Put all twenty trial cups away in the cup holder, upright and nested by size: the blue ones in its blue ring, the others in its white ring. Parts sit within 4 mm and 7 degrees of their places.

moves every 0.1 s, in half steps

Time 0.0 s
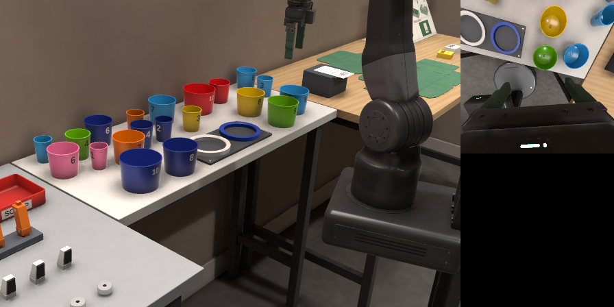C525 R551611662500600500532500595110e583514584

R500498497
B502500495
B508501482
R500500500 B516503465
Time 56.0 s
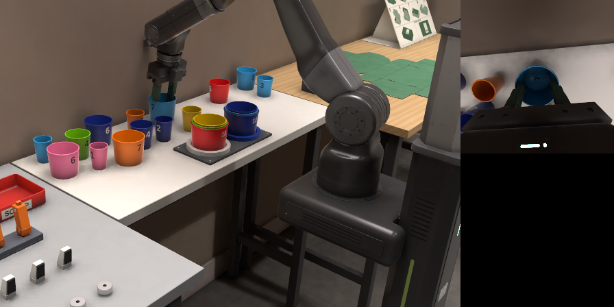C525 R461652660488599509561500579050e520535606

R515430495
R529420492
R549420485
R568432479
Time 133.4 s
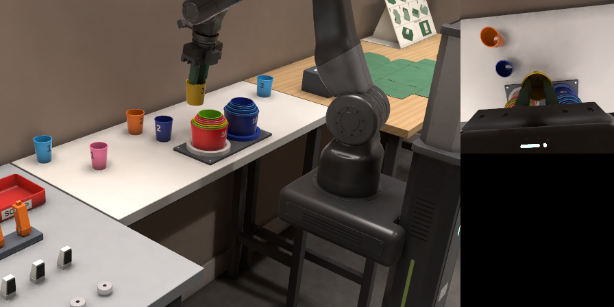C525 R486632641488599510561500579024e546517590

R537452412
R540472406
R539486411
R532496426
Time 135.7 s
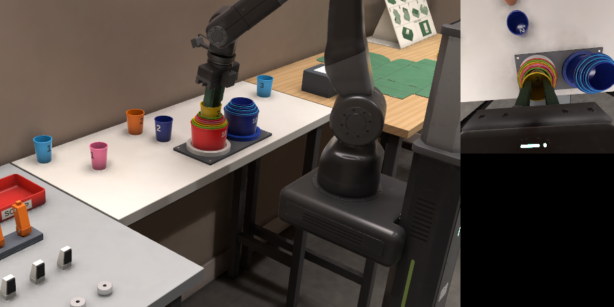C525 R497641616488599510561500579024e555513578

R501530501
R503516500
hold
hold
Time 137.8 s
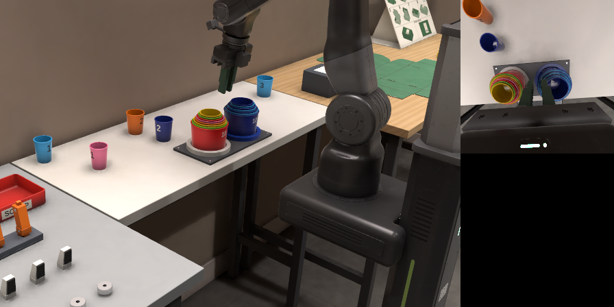C525 R506633641487599509561501579015e559513585

R537502605
R537504605
R540504604
R537504605
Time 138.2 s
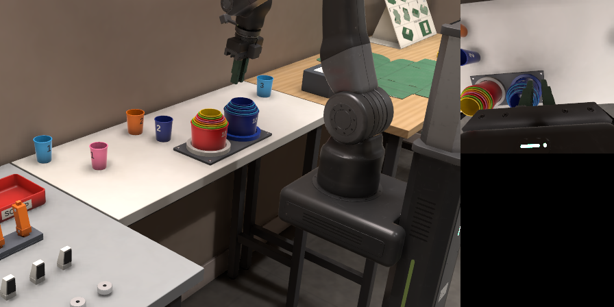C525 R514634664487599509561501579015e556516597

R537506605
R537506605
R537506602
R537508602
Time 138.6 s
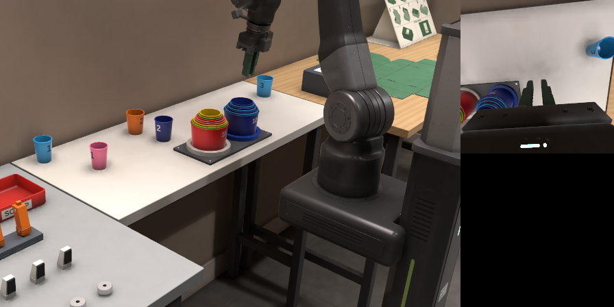C525 R522635687487599509561501579015e555521612

R537510602
R537512602
R538514600
R537518599
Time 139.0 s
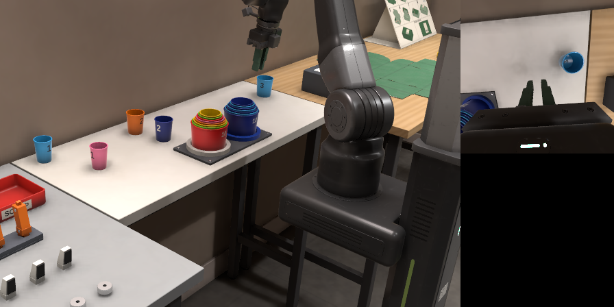C525 R530638709487599509561501579015e554529628

R534524593
R529530584
R524534563
R516534536
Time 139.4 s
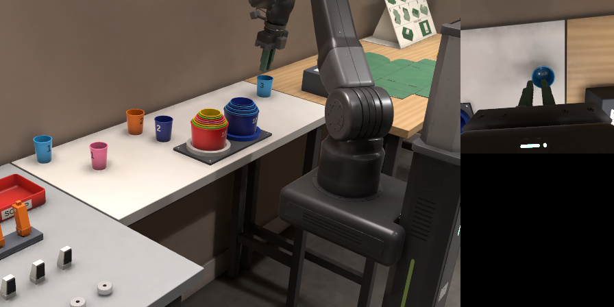C525 R537645728488599509561501579015e555540642

R508524515
R502510504
hold
hold
hold
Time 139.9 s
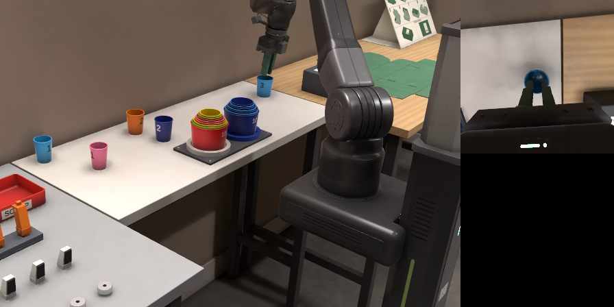C525 R538648730488599509561500579015e555543645

hold
R498496496
R500496494
hold
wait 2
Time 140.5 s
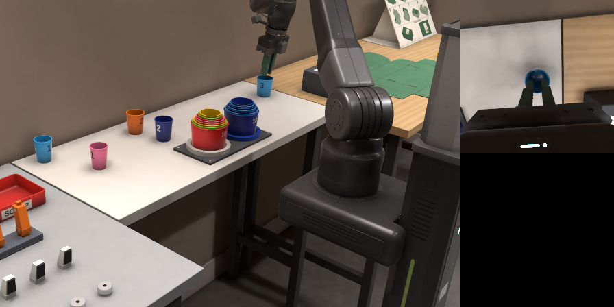C525 R538648730488599509561500579015e555543645

R500516497
R500534497
R499538499
R499530499
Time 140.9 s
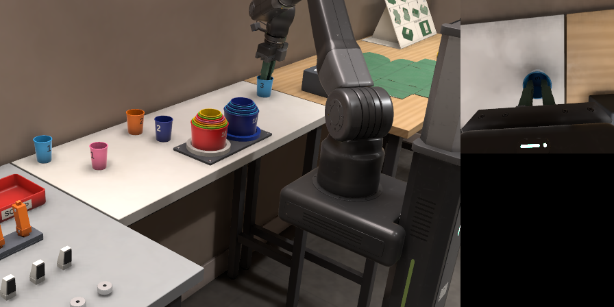C525 R538655730488599509561500579015e554545647

R500516497
hold
hold
R501498499500500500513
hold
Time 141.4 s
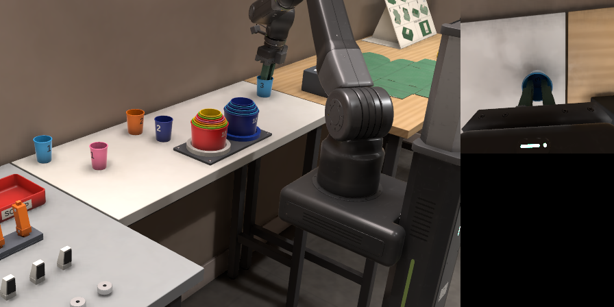C525 R538657730488599509561500579015e554546648

hold
R500496497
R500494497
R498474493
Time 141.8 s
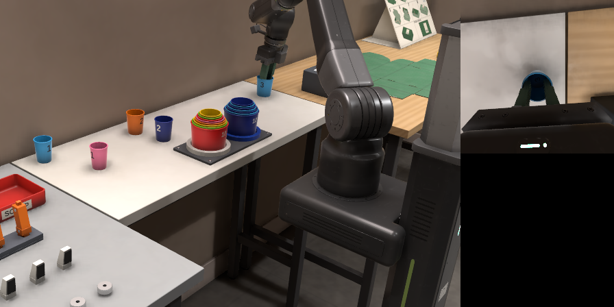C525 R538656730488599509561500579025e554546648

R498452487
R494434468
R489426447
R486430427
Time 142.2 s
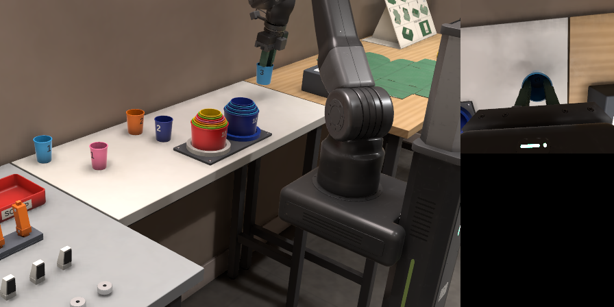C525 R536642722488599510561500579025e555537639

R482442413
R479454405
R477462400
R477470398
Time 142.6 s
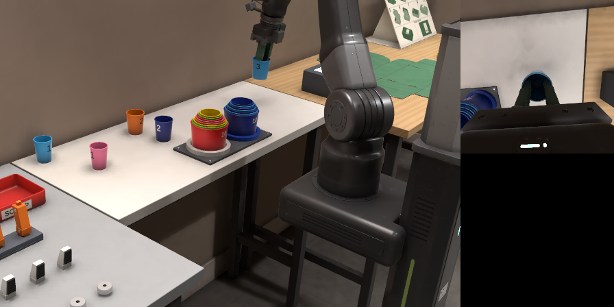C525 R531632701488599510561500579025e557525622

R477476395
R478480393
R477484392
R476486393
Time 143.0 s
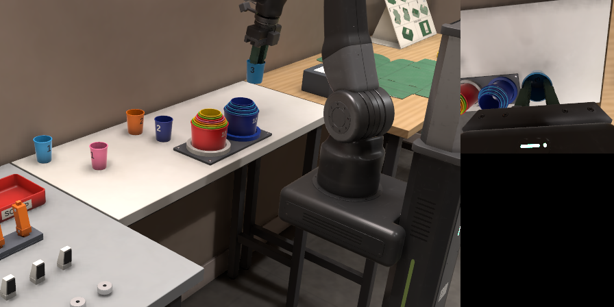C525 R526629678488599510561500579025e559517604

R476490393
R477492395
R479494396
R479496402
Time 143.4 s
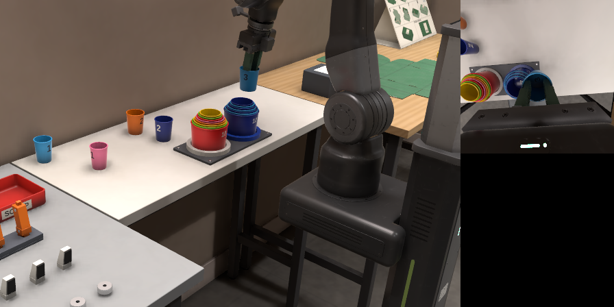C525 R520627656488599510561499579025e564512589

R481498412
R486498433
R491498454
R495500476
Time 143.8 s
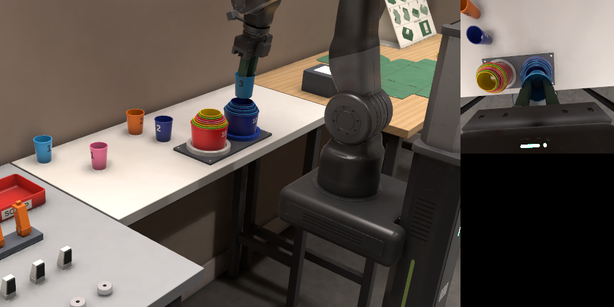C525 R518627642488599510561500579025e569511581

hold
hold
hold
hold
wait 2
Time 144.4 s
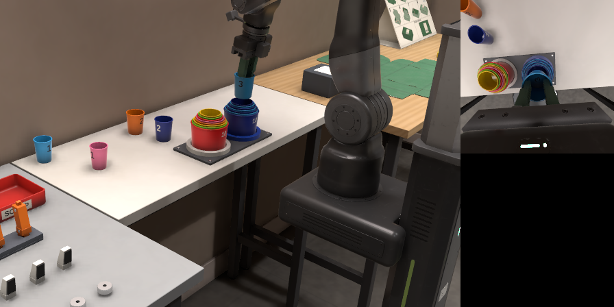C525 R517627642488599509561500579025e569511580

R500500503
hold
hold
hold
R500514497
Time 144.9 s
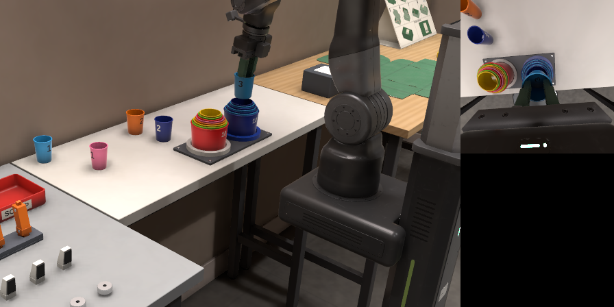C525 R517627643488599509561500579025e569511581

R500528497
R499538499
R500544500
R501548499
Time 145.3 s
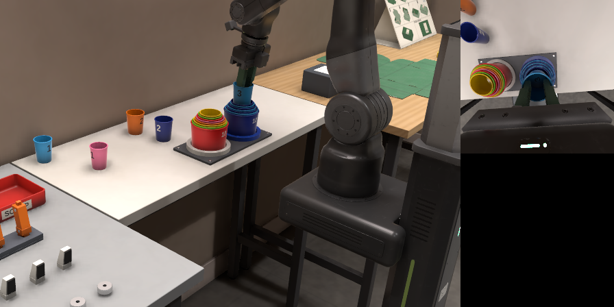C525 R517635643488599509561500579025e564512585

R501550499
R500542500
R500530500
R501516499
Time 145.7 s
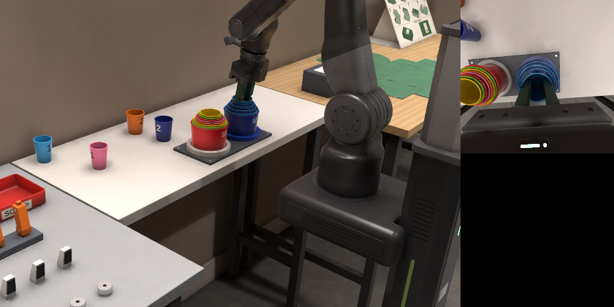C525 R517644643488599509561500579025e557514590

hold
hold
R501498499500500500497
hold
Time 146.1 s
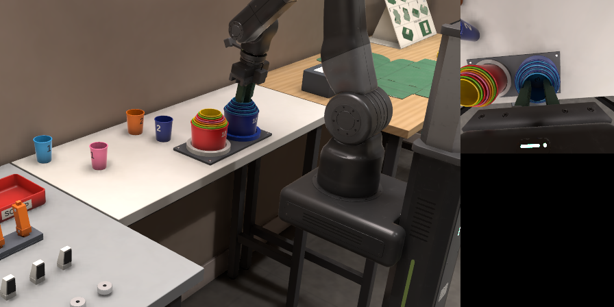C525 R517645643488599509561500579025e557514590

hold
R500500500500500500497
hold
R501500499500500500497
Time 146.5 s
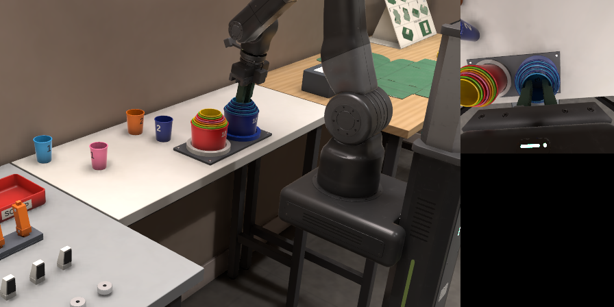C525 R517645643488599509561500579020e557514590

hold
R501498499500500500497
hold
hold
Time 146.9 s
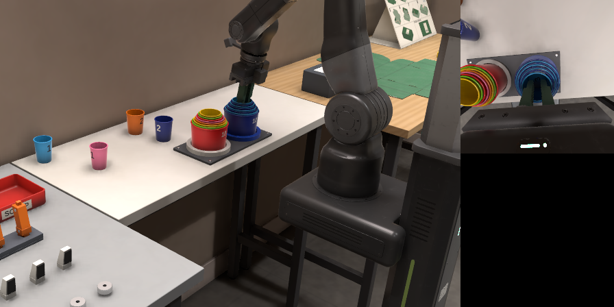C525 R517645642488599509561500579014e557514590

R500496500
R500478500
R499456499
R491442495
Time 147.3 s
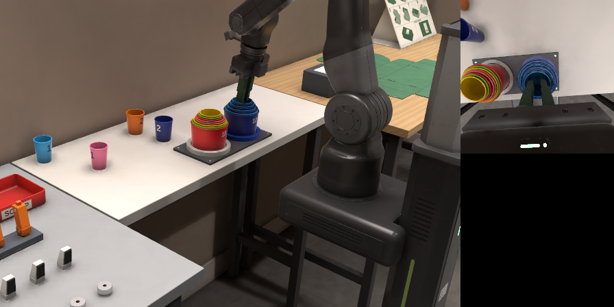C525 R517639642488599509561500579014e560513587

R477440492
R448458485
R421480479
R406498476
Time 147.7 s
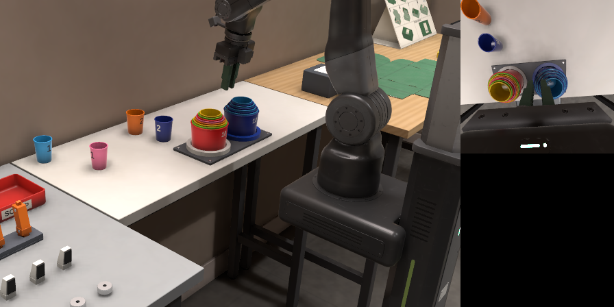C525 R504631639488599510561500579014e561512584

R403506473
R401510472
R401514472
R403524473
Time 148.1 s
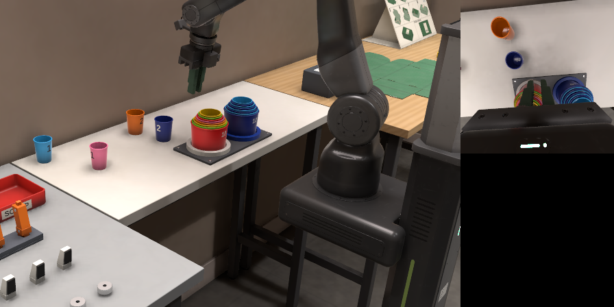C525 R482634633488599510561499579014e548516586

R407536474
R423548478
R443554483
R467548491
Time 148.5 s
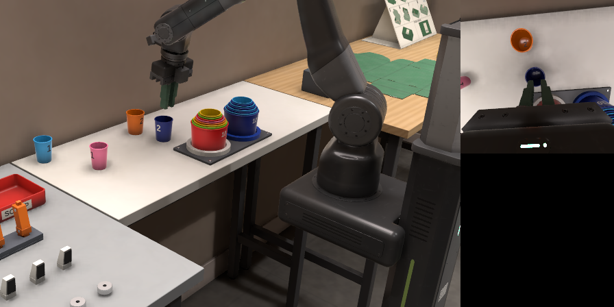C525 R466645629489599509561500579014e532523587

R487538496500500503500
R499520499
R503506500
hold
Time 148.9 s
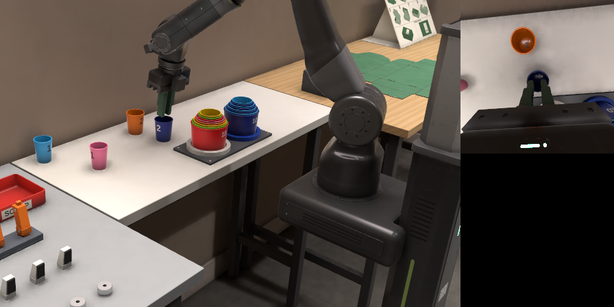C525 R465649629488599510561500579014e528525588

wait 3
R503498500
hold
hold
R503514500
R503532500
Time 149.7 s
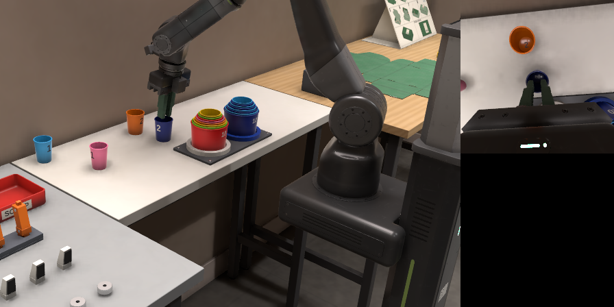C525 R465651629487599510561500579014e527525589

R503536500
R503528500
R503516500
hold
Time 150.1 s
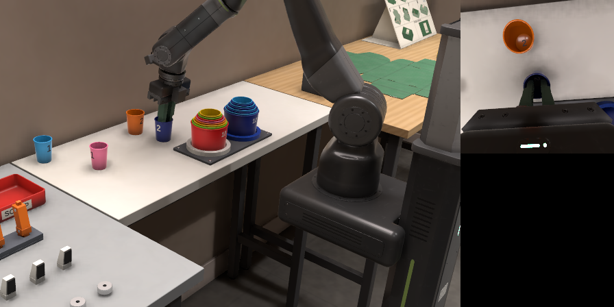C525 R466656629487599510561500579014e523528590

hold
hold
R500498500500500500508
hold
hold
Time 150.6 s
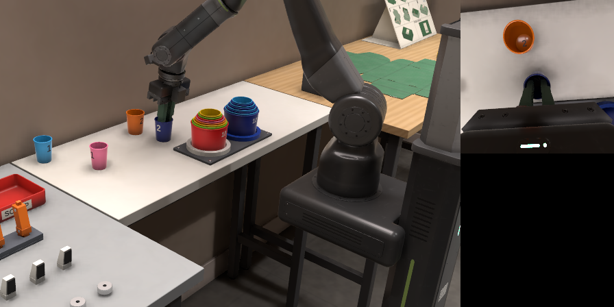C525 R465656629488599510561500579014e523528590

hold
hold
R503498500
R506486500
R507462501
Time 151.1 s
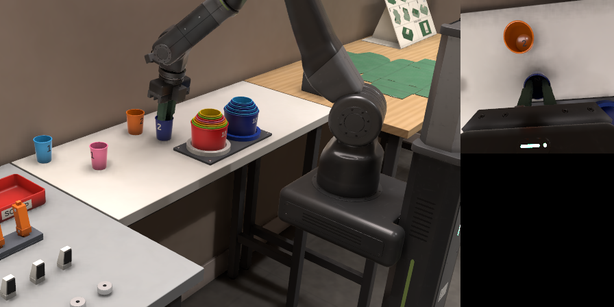C525 R466654629488599510561500579018e524528590

R516438504
R530420506
R551416512
R572422520
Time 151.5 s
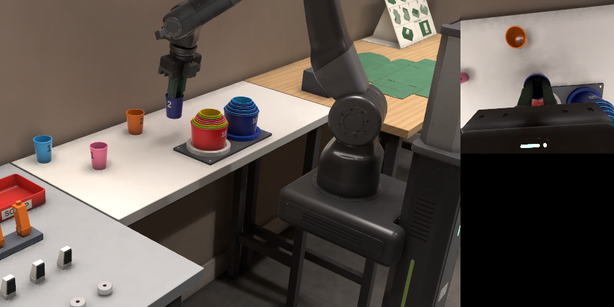C525 R474638631487599510561500579018e537520587

R587436523
R596452526
R603466527
R606476527
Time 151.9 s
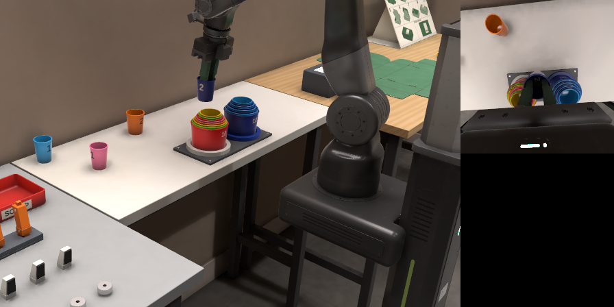C525 R495628637487599509561501579018e556513584

R603484527
R597490527
R582496521
R560498514
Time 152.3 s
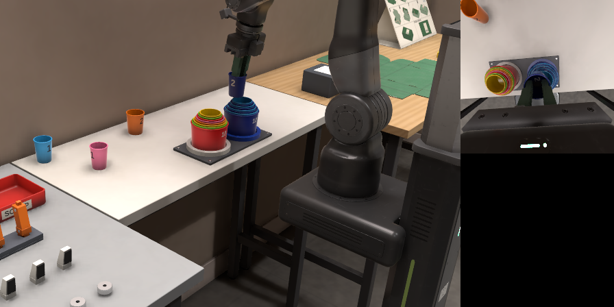C525 R514626642487599509561501579018e568511581

R537500510
hold
hold
hold
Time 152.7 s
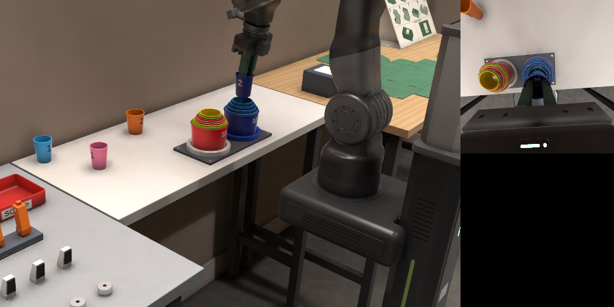C525 R517626643487599509561500579018e570511580

hold
hold
hold
R499500499
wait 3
R500512500
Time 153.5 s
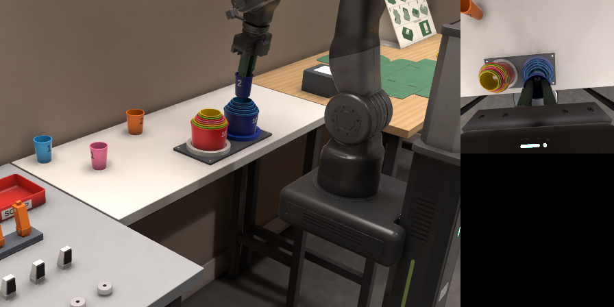C525 R517626642487599509561500579018e569511580

R501528501
R501538501
R500542500
R501546499
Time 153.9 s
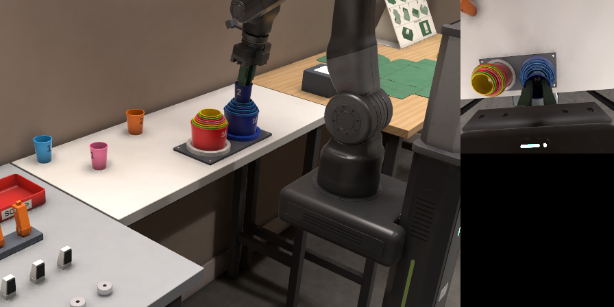C525 R517634643487599509561500579018e565512584

R501548499
R501542499
R500530500
R500516500
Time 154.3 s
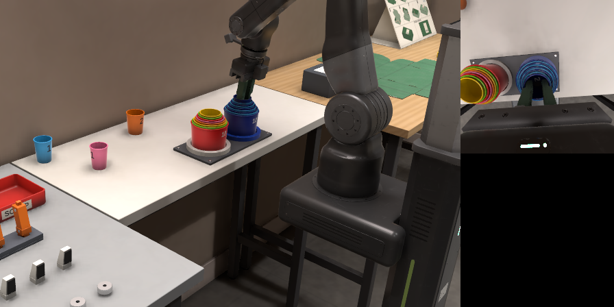C525 R517643643487599509561500579018e558514589

R501504499
hold
hold
R500500500500500500497
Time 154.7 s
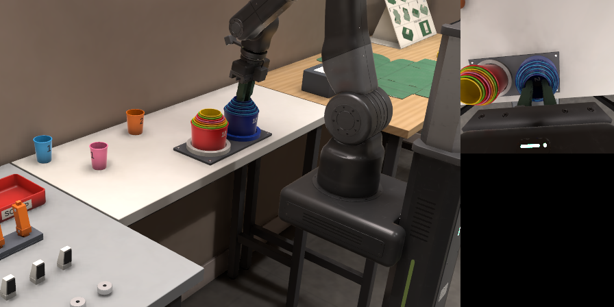C525 R517643643487599510561500579018e558514589

hold
hold
R501500499500500500497
R501496499500500500497
